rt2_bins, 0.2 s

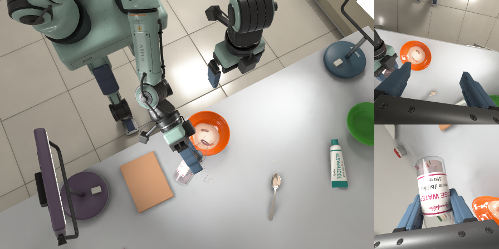R 517 22 854, 89 11 -45, -46 29 -84, 49. L 387 186 1016, 0 0 -100, 0 100 0, 94. Camera 642 -79 1689, -27 15 -95, 48 88 1

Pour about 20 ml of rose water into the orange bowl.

0 128 128 128 128 128 128 136 128 128 128 128 128 128 0
